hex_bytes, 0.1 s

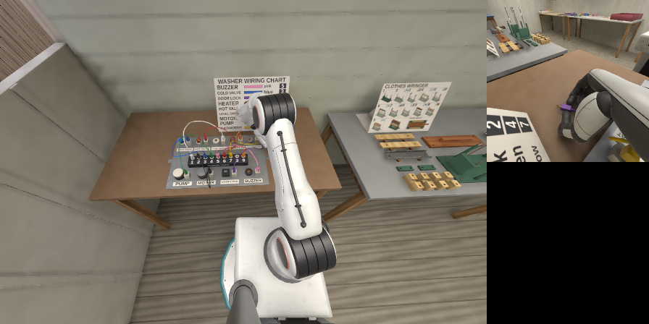R 213 752 655, 45 83 34, 59 1 -81, 7, tips 25 44 154, 26 84 157, 9 61 105, -14 57 94, -30 55 85. Base. Head 0 56. Camera 751, 0 83 55, 100 0 0

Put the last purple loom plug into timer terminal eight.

800800800800800800FDB7F981A8008047EB800800800800800800800800800800800800800800800
